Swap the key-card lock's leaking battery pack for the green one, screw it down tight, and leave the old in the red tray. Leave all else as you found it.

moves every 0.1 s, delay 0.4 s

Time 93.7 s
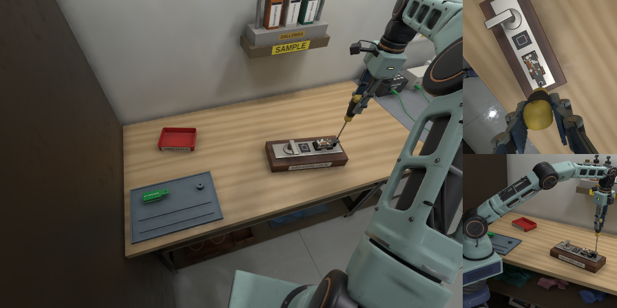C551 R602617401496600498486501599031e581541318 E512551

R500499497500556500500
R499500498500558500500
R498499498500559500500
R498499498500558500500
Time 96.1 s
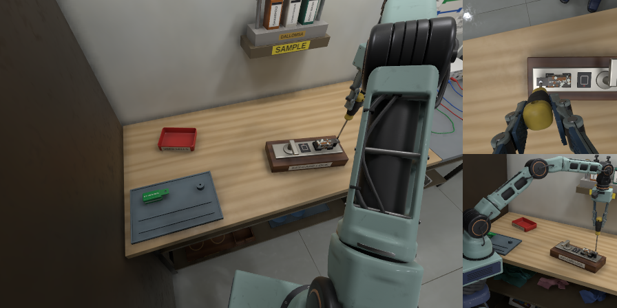C551 R600616402502600496404501472031e559539327 E512551

hold
hold
R501501500
R501502500
R501504500
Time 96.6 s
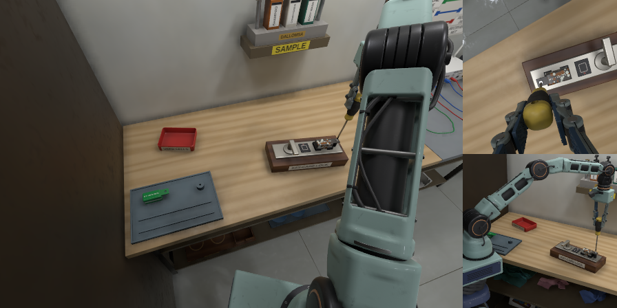C551 R600616402501600495400501492031e559541328 E512551

R500506500500497500500
R499504500500477500500
R498503499500456500500
R498503499500447500500
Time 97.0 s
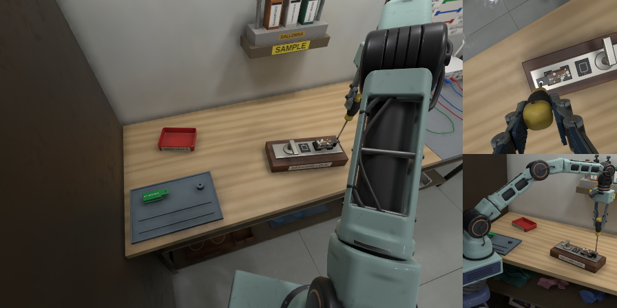C551 R601616402501600495400501492031e559542328 E512551

R499503498500445500500
R500503498500445501500
R500503498500445501500
R500503498499444500500
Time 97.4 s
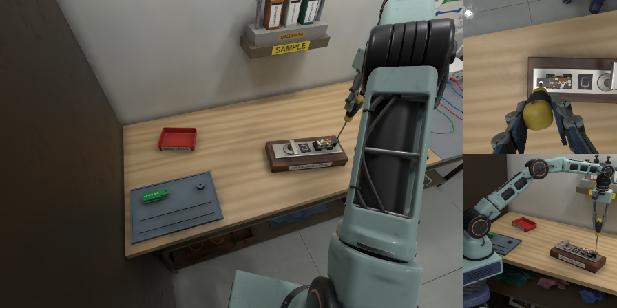C551 R600617402504600496413501450031e559540327 E512551

R500503498499445500500
R501503498500445500500
R501503498500444500500
R501503498500444500500
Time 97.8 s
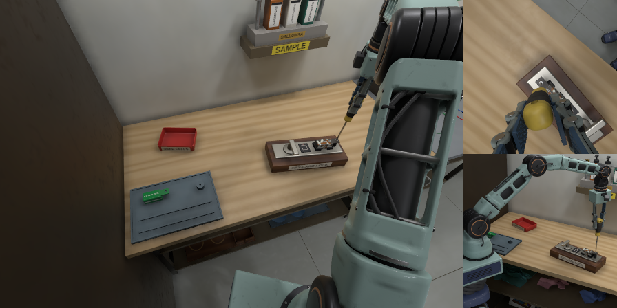C551 R600617401505600501489501401031e561533322 E512551

R502503499499444500500
R502503499499444500500e519502493
R503503499500445500500
R503503499500444500500
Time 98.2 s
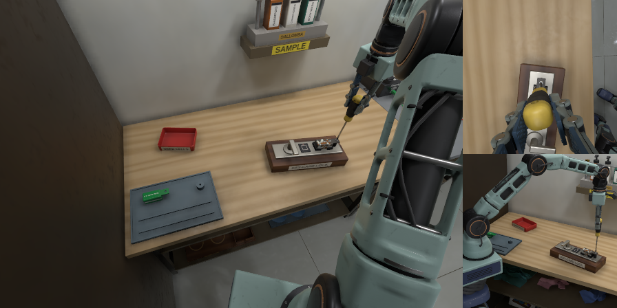C551 R600617400504600504557501418031e564531319 E512551

R503503500500444500500
R502503501500444500500
R502503501500445500500
R502503501500445500500
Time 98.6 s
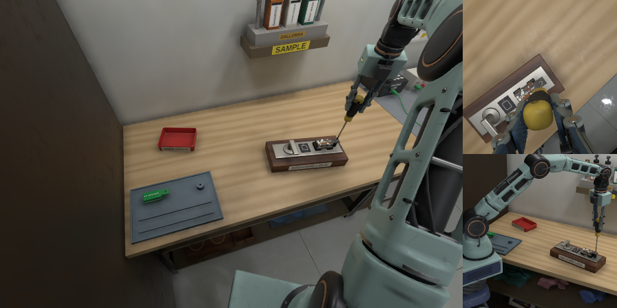C551 R601617400499600505600501498031e573532315 E512551

R502503502500445500500
R501503502500445500500
R501503502500444500500
R500503502501444500500
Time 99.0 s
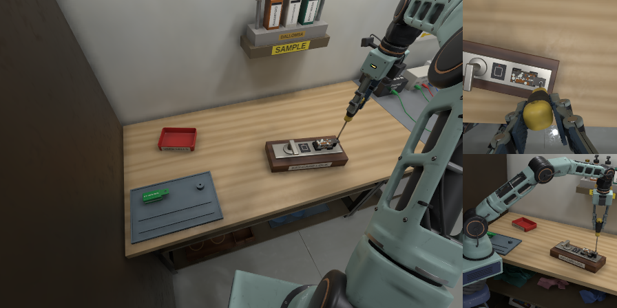C551 R602617400496600502569501573031e579536316 E512551

R500503502501444500500
R500503502500445500500
R500502502500449500500
R500499501500467501500
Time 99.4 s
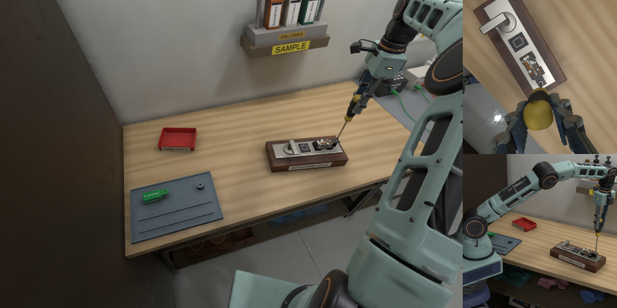C551 R602617401496600498492501600031e582541318 E512551

R500495500500492501500
R500494499501523500500
R500496499501546500500
R501499498500556500500
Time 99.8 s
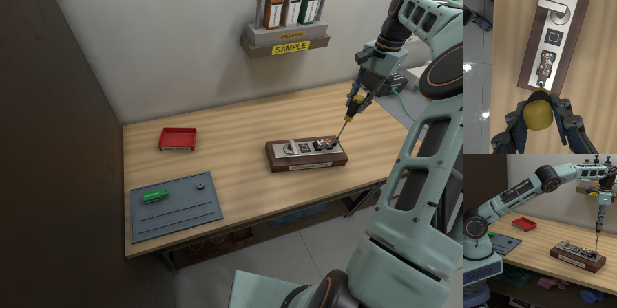C551 R602617402497600495431502572031e582545320 E512551

R501500498499558500500
R500500497499559500500
R499499497500558500500
R499499498500558500500
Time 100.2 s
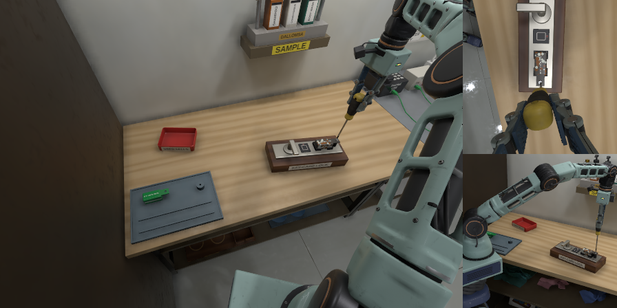C551 R602615401495600498481501598031e581541318 E512551

R498499498500558500500
R498500499500559500500e491489496
R498499499500559500500
R498500500500558500500
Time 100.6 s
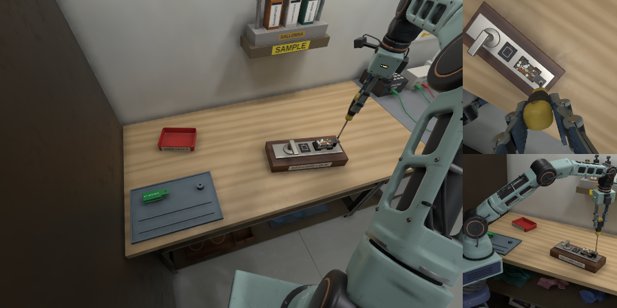C551 R602615400496600502555501584031e579537316 E512551

R498500500500558500500
R498500501500559500500
R498499501500559500500
R498500501500559500500
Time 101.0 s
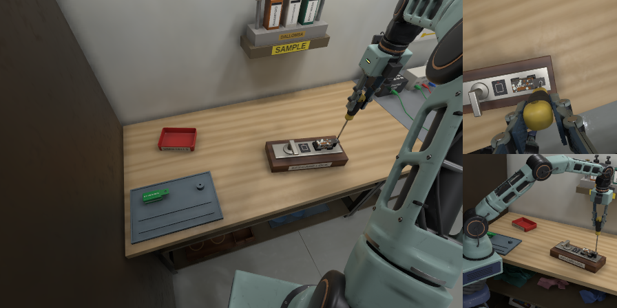C551 R601615400499600505599501510031e575532315 E512551

R498500502500558500500
R499500502500558500500
R500500502500558500500
R500500502500559500500
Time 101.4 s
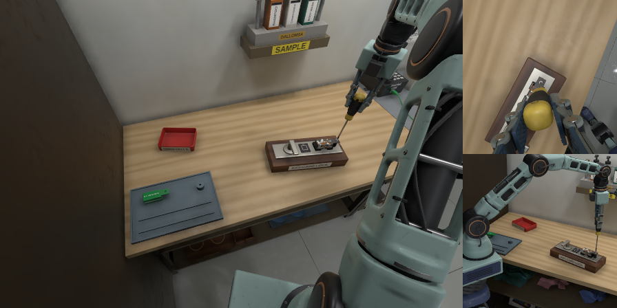C551 R600615400503600504562501422031e566531317 E512551

R501500502500559499500
R501500502500558499500
R501500502501554500500
R501500501501535500500
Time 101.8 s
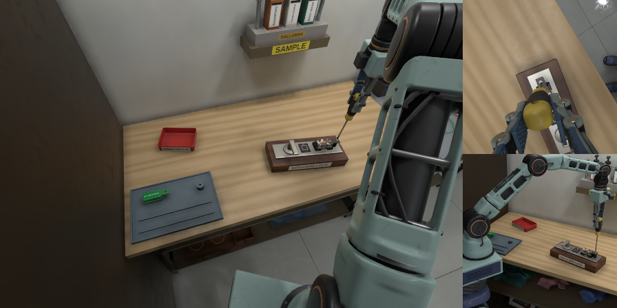C551 R600616401504600500479501402031e561534322 E512551

hold
hold
R500499500500500500500
hold
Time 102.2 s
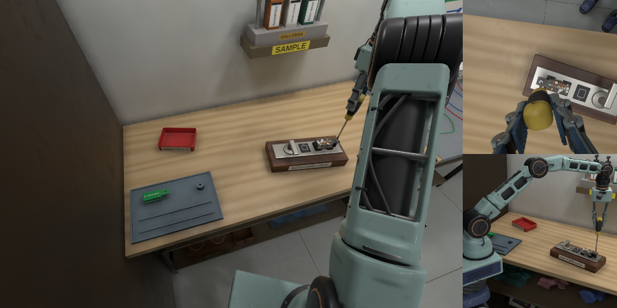C551 R600616402503600497419501442031e559538325 E512551

R501500500
R501501500
R500502500
R500505499
R500506499500496500500
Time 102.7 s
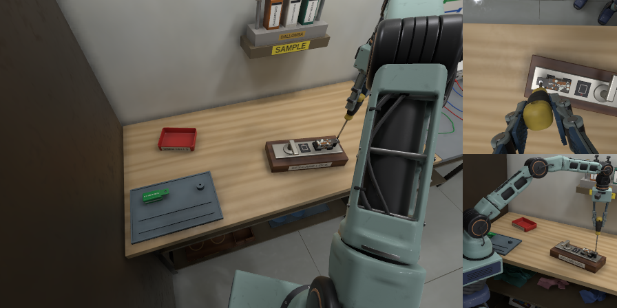C551 R600616402503600497418501443031e559538325 E512551

R499504499500476500500
R499503499500455500500
R499503498500444500500
R500503498500442500500
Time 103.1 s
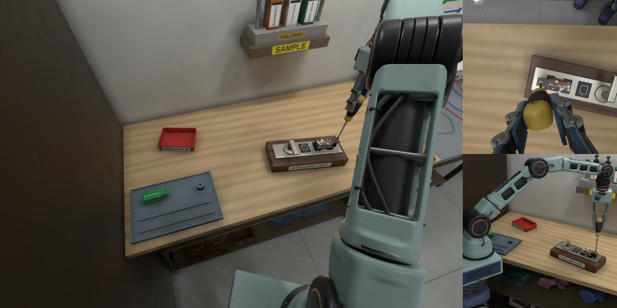C551 R600617402503600497419501441031e559538325 E512551

R501503498499441500500
R501503498499442500500
R501503498500442500500
R502503498500441500500
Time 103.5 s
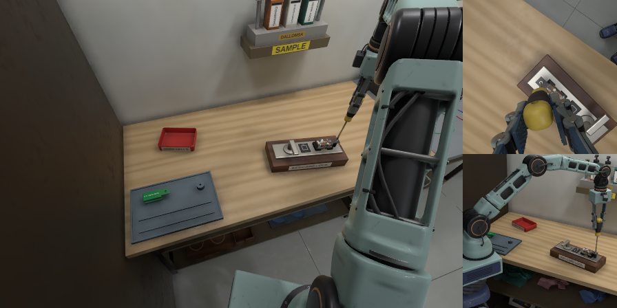C551 R600617401505600501482502402031e561533322 E512551

R502503499499441500500
R502503499499441500500e519502493
R503503499500442500500
R503503499500441500500
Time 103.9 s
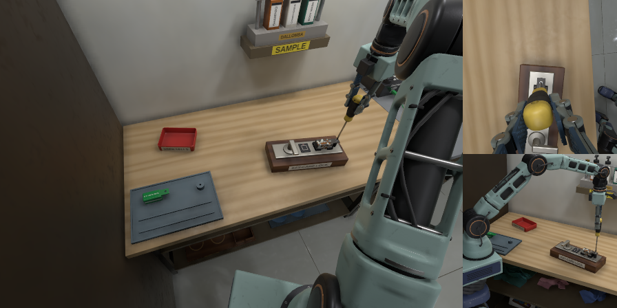C551 R600617400503600504563502423031e566530318 E512551

R503503500500442500500
R502503501500442500500
R502503501500442500500
R502503501500441500500
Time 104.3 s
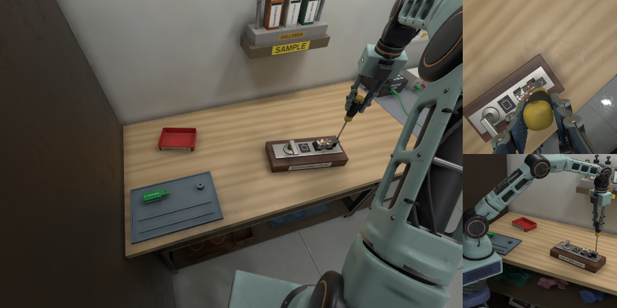C551 R601617400499600505600501499031e573532315 E512551

R502503501500441500500
R502503502500442500500
R501503502500442500500
R501502502500446500500
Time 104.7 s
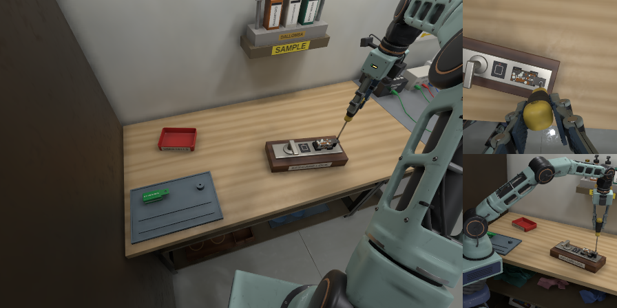C551 R602617400496600502573501569031e578535315 E512551

R500499501500466500500
R500495500500492500500
R501494498501522500500
R500496498501546500500
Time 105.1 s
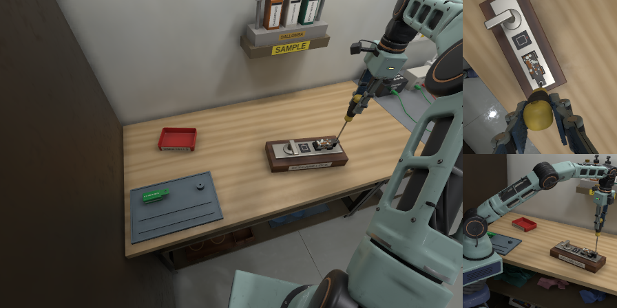C551 R602617401496600498486502599031e582542318 E512551

R500499498500557501500
R499500498500559501500
R499500498499558500500
R498499498499559500500
